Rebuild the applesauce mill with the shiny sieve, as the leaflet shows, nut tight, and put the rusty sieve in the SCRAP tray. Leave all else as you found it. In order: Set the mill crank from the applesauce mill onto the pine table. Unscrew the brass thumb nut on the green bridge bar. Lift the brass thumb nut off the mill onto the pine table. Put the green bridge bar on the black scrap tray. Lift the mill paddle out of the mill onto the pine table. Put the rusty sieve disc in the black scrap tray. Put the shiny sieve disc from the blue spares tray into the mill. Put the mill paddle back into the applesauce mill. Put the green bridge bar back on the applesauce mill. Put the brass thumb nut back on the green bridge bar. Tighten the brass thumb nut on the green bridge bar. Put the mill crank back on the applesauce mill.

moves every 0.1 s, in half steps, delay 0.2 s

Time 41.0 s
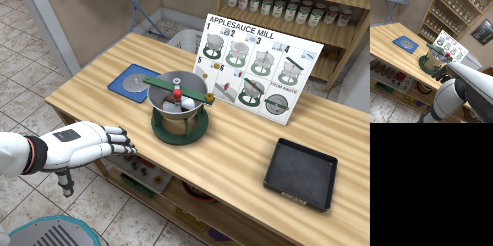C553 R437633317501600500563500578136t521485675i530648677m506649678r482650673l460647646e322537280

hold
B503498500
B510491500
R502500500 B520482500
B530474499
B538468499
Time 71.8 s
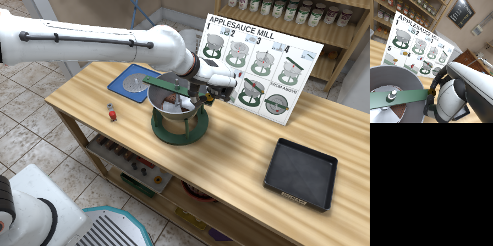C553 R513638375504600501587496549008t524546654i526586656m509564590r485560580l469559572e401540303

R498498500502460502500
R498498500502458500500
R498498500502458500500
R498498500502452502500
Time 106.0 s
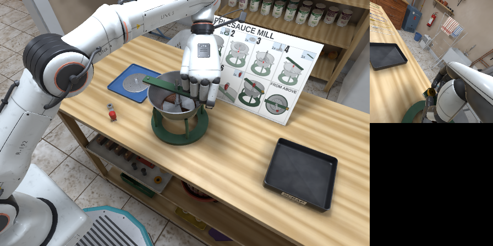C553 R512637375499600496495496400015t525541655i524592656m509562605r486557593l469555585e433574341

R500498498500490498500t500498500i500499500
R498498498500490500500t500503498i501496497m500500499r500500499l501500499
R498498498500486500500t501508496i502490495m500499495r500500496l501501496
R498498500500480500500t501513495i502487494
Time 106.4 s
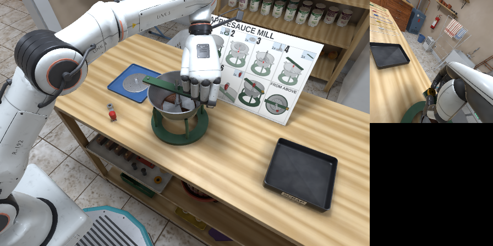C553 R512637375500600496502496400010t525544655i525588657m509562605r486557593l469555585e431571340

R498496498500472500500m500500495r500500496l501501496
R500494498500456498500t501513496i502487495m500500495r500500496l501501496
R501494496500436498500r500500496
R501496496500428498500t501513495m500500496r500501496l500501497
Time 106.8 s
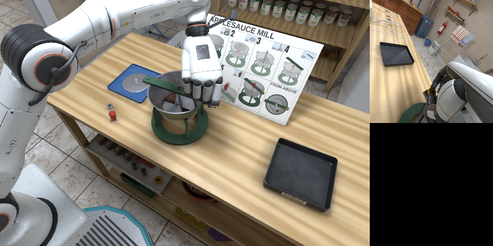C553 R512638375500600496513496401007t525546654i525586656m509561601r486557590l470556581e428566337

R501496496502424500500m500500496r499501496l500501497
R501496496502422500500
R501496496502420498500m500501496r499501497l500501497
R501496496502422498500
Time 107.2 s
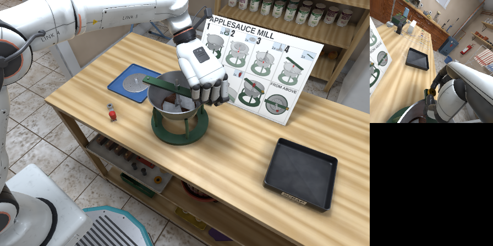C553 R512638375501600497563496423007t525546654i525586656m509561594r486558584l470558576e416552327

R500496498502422498500
R500496498502424498500m500502498r500502498l500501499
R500498498502426498500
R500498498502434498500
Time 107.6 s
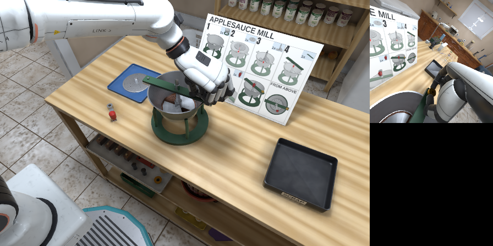C553 R513638375503600498596497473007t525546654i525586656m509562590r486558581l469559573e405543313

R500498498504450499500r500502499
R500498498504456501500
R500498498502458500500
R500498498502462500500
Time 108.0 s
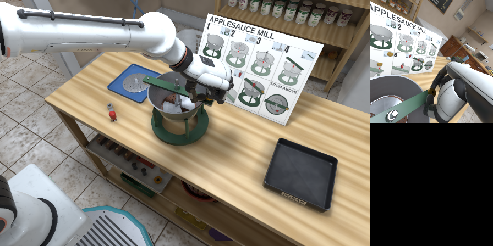C553 R513637375504600500598496521008t524546654i525586656m509564589r486560579l469560573e401540305

R500498498502464500500
R500498498502464500500
R500498498502464500500
R500498498502464500500
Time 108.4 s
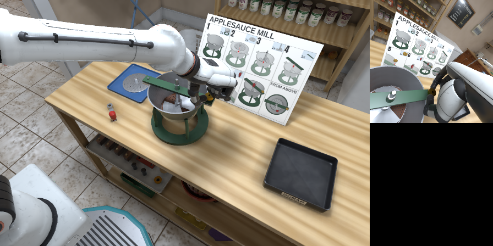C553 R513637375503600501587496549008t524546654i525586656m509564589r486561579l469560573e401540303

R500498498502462502500
R500498498502458502500
R500498500502458502500
R500498500502452502500
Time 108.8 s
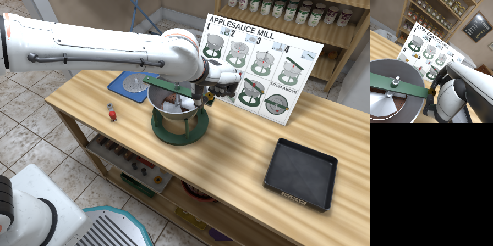C553 R513637375503600502569496572008t525546654i525586656m509564589r486561579l469560573e405541303

R500498500502444502500
R500498500502438502500
R498500500502428502500
R498500500502422502500
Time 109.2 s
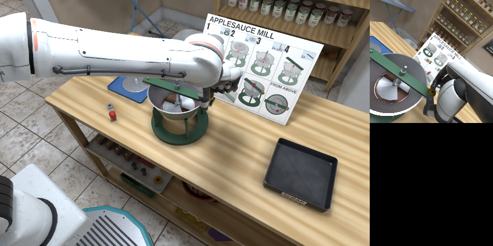C553 R514637375502600503544496590008t525546654i525586656m509564589r486561579l469560573e413544304

R500498500499422504500
R498500500499420504500
R498500500497420506500
R498500500497424506500
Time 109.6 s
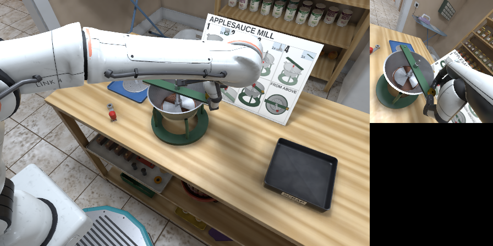C553 R514637376502600505483496599008t525546654i525586656m509564589r486561579l469560573e428552308

R496502499497432506500
R496500499497438504500
R498500500495462503500
R498502500495486503500
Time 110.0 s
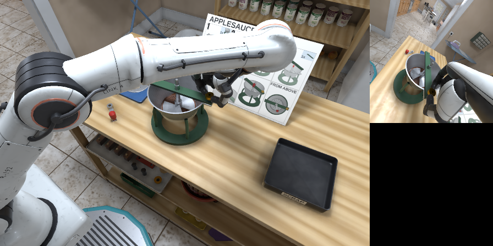C553 R513637376499600505432496573008t525546654i525586656m509564589r486561579l469560573e444568316

hold
hold
R498498498
R498496498
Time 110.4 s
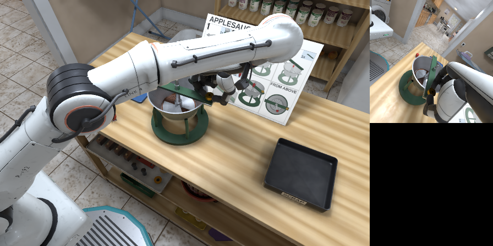C553 R513637376498600504420496560008t525546654i525586656m509564589r486561579l469560573e449575319

R499494496
R499492496
R498490498
R496492497
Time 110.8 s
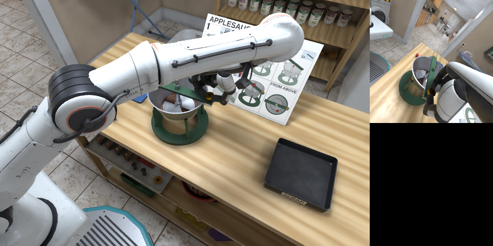C553 R513637376497600504420496560008t525546654i525586656m509564589r486561579l469560573e449576319

hold
hold
Rt501512495i503487493
hold
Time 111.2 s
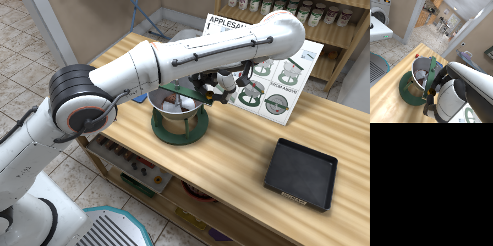C553 R513635376497600503420496560008t525546654i525586656m509564589r486561579l469560573e449576319

R504494501500506500500
R510488502500514500500
R518484503500522500500
R524482504500530500500
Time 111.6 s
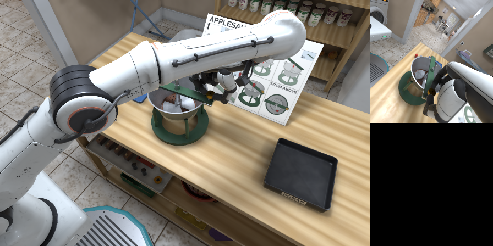C553 R514635376497600503422496563008t525546654i526586656m509564589r486561579l469560573e449576319

R530486503500534500500
R530490503500534498500
R530496505502534498500
R530502505503534496500
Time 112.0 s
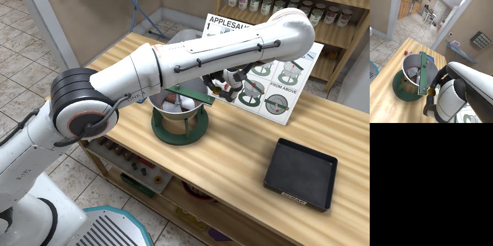C553 R520632377496600502438496578008t525546654i526586656m509564589r486561579l469560573e450576317

R530514503503534496500
R530522505503534496500
R530538505501536496500
R530556503501536496500
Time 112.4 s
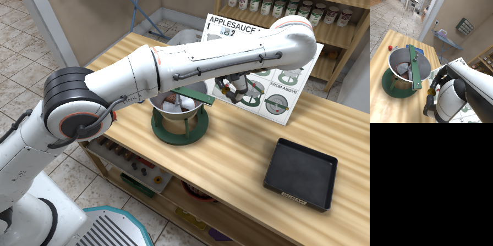C553 R527634378497600503460496592008t525546654i526586656m509564589r486561579l469560573e449574315

R528574502503532496500
R524590502503528496500
R516598502501520496500
R508598501501514496500
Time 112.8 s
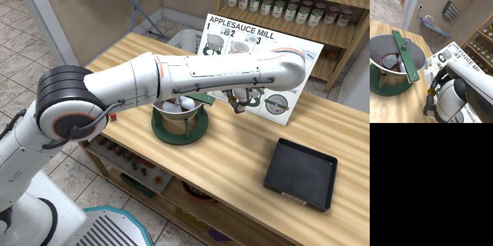C553 R534648379498600504484496599008t525546654i526586656m509564589r486561579l469560573e448572313

R504598501501510496500
R502596500
R500578500503502496500
R498558500
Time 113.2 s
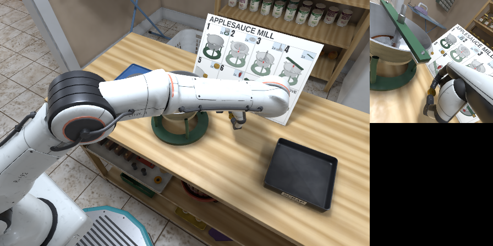C553 R536668380498600503494497600008t525546654i526586656m509564589r486561579l469560573e450575314

R496538499
R496530499
R498516500
R498504500
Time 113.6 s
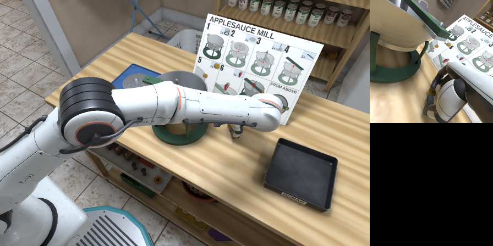C553 R536682380499600504495496600008t525546654i526586656m509564589r486561579l469560573e453579315

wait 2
R498500500t501507498i501492497
R498498500t500501500i500498500
R498496500t500499500i500501500
R498490500t500499500i500501500
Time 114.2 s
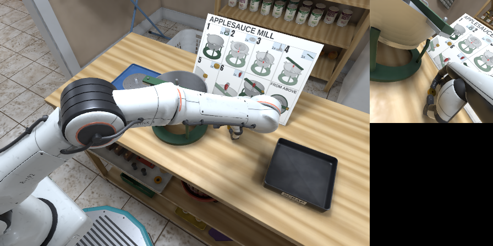C553 R536683380500600504495496600008t525545654i526586656m509564589r486561579l469560573e453580315

R498470500t500499499i500502499
R498450498t500498499i500502499
R496446497t499493501i499508499m500499505r500498503l501498503
R496454499t499494501i498507501m500498510r500498505l500498504
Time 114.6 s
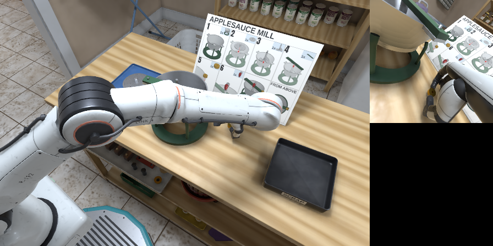C553 R537679380500600505495495600012t525543654i526588656m509564589r486561579l469560573e453579315

R498472500t499497501m500497511r500496506l501497508
R498490500m500499509r500498508l500499505
Rm500500506r500499505l500501504
Rm500501504r500500503l501500502
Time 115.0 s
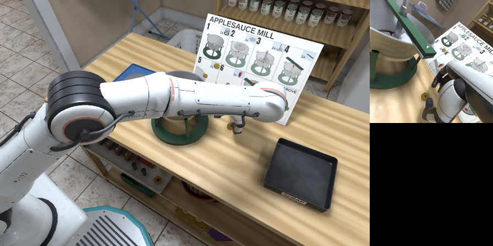C553 R536671380500600504495496600020t524537655i524595657m509561600r486557585l469557579e450575314

Rr500500503l501500502
hold
Rt500499502i500502503m499500502l500500501
Rt501491511i500513514m499501517r500500501
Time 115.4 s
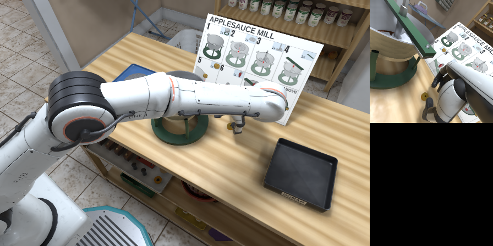C553 R536672380500600504495496600020t524538655i524595657m509562605r486557591l469557582e451575314

Rt500473521i501530521m498518548
Rt501459518i506543515m499561565r500500501l500499501
Rt499460508i507532505m501579550r500500502
Rt498476500i507518499m501557520l501499501
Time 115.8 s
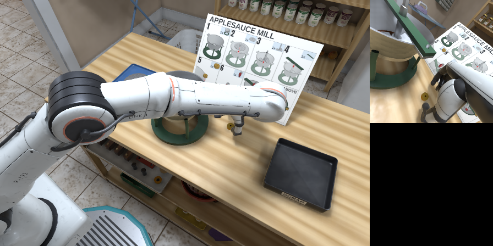C553 R536672380500600504495496600056t524518673i524621677m507571643r486557592l469557583e451575314

Rt497489498i505507499m502530502l501499501
Rt498496499m501512499
hold
hold
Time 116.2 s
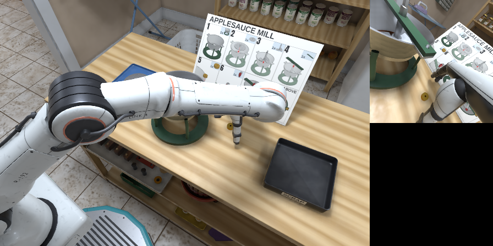C553 R536672380500600504495496600136t522486676i533648677m509645678r486557594l470555584e451575314

R498472500t500506501i500494500m500493500
R496444499500502500500t500511501i500489500m500487500
R492412501t500515501i500489500m500487500
R488400500498504500500t500513500i500489500m500487500
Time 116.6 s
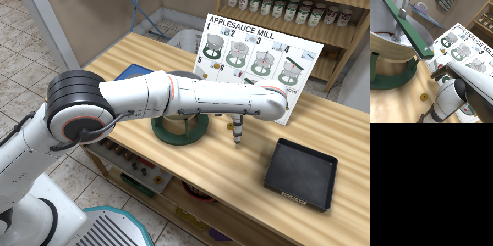C553 R536668380500600504495496600133t521488676i534642678m509644678r486557594l470555585e450575314

R481390503500506500500t500512500i500488500m500487500
R471394504500508502500t500513500i500488500m500488500
R461396506500512502500t500513500i500489500m500488500
R448398508500516500500t500511500i500488500m500488500
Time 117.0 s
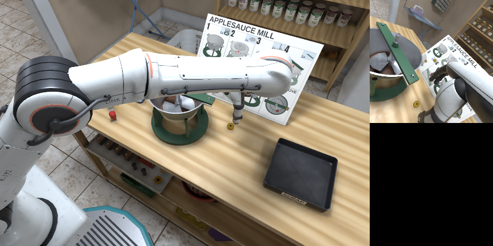C553 R533646380500600505499495600099t522506677i534626678m509626677r486557594l470555585e444566312

R434410510500520500500t500510500i500488500m500488500
R419422514500524500500t500510500i500488500m500488500
R406440516500528500500t500509500i500488500m500488500
R396458516500530500500t500509500i500495500m500496500
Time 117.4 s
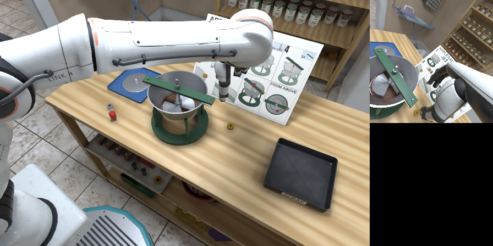C553 R521626382501600505513495599069t521521677i534611678m509611678r486557594l470555585e429553309

R394478516500532502500t500508500i500495500m500496500
R398492516500530500500t501509499i500494499m500495499r500500498l500500499
R419504514500524500500t500499500i500498500m500499500r499500500l501500500
R444506509500516500500t500504500i500497500m500498500
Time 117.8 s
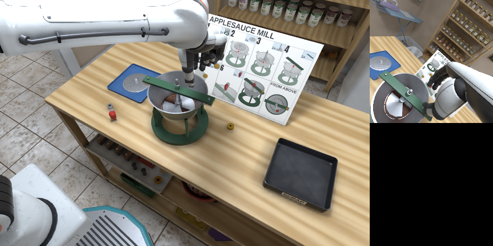C553 R499619386502600505536495593049t522532677i534601678m509602678r486557594l470555585e404541303

R471504504500508502500t499499501i500502501m500501501r500500501l500500501
Ri500501500
hold
hold
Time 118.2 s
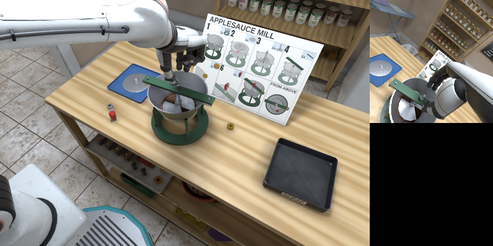C553 R489620388503600505546495589044t521534677i534599678m509600678r486557594l470555585e392538298

R500500498500500500500
hold
hold
R491516503
R487536506
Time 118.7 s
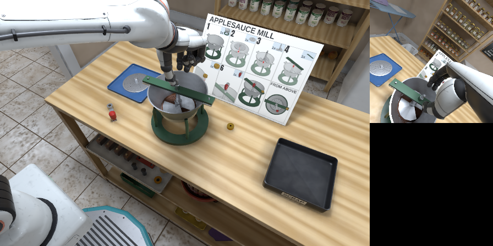C553 R489620388502600505546495589046t521533677i534600678m509600678r486557594l470555585e392538298

R491554505
R498562500
R498556498
R498540498
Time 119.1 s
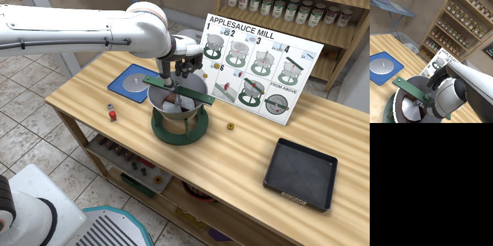C553 R488629389502600504546495589046t521533677i534600678m509600678r486557594l470555585e393538299

R498520498
hold
hold
Rt500505500i500497500m500497500
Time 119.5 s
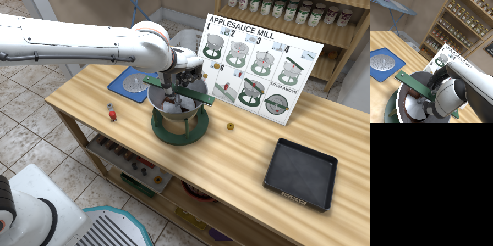C553 R488637389502600505546495589046t521533677i534600678m509600678r486557594l470555585e395539300

Rt500510500i500492500m500491500
Rt500512499i500488500m500488500
Rt500506500i500495500m500495500
Rt500499500i500495500m500495500
Rt501509497i499496499m500496498r500501498l501500498
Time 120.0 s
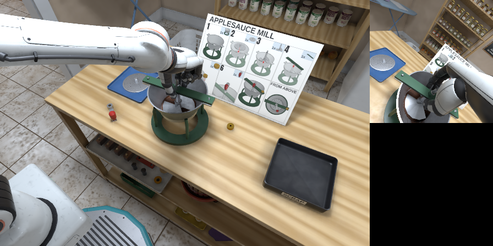C553 R488637389502600505546495589029t521542677i534592678m509592678r486557594l470555585e395539300

Rt502520494i499491497m500491496r500500496l501501496
Rt503528491i498489496m499489495r500500496
R500494500m499489495r500500496l501501496
R500476500t502527491i498487496m499488495r500500496l501501496
R500456498r500500496
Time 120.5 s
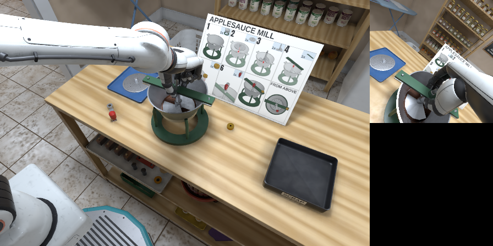C553 R488637389502600505546495589024t521544676i533590678m509589678r486557590l470556581e395539300

R498444498r500501496l500501497
R498442498500502500500r500501496l500501497
R505436497500504500500
R511438492500506500500r499501496l500501497
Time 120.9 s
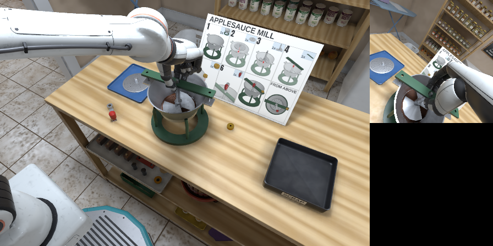C553 R488628389502600505546495589024t521544676i533589678m509589678r486558585l470558577e393538299

R534454477500520500500
R558472463500534500500
R576492451500544500500r500502498l500501499
R583510446498548500500
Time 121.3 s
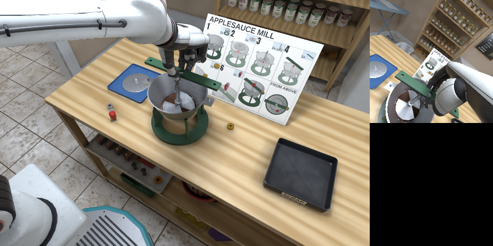C553 R493617385503600505556495583024t521544676i533589678m509589678r486558581l469559573e391538297

R583526446498550498500
R583532448498550498500
R583536448498550498500
R583542446499548496500
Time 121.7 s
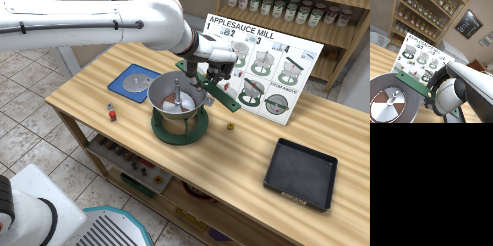C553 R511620374503600504582496557024t521544676i533589678m509589678r486560580l469560572e395539299

R581546446499548496500
R579546450499548496500
R578550452496546497500
R576552451496546497500
